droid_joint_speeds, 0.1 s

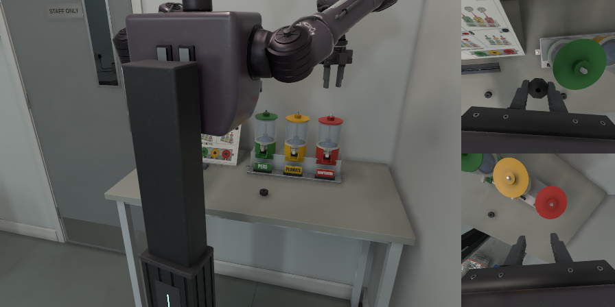R joints 125 33 -123 80 -83 31 84, 560 -251 1260, 0 1 -100, 71 -70 -1, 43. L joints 107 17 -114 83 -73 18 156, 536 76 1137, 0 0 -100, 2 -100 0, 31. Torso joints 913. Base. Camera -650 -433 1491, 82 41 -39, 44 -90 -2

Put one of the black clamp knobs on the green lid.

[0.00, 0.00, 0.00, 0.00, 0.00, 0.00, 0.01, 0.61, -0.01, -0.65, 0.03, -0.82, -0.15, 0.30, -0.28, 1.00, 0.000, 0.000, 0.000, 0.00]
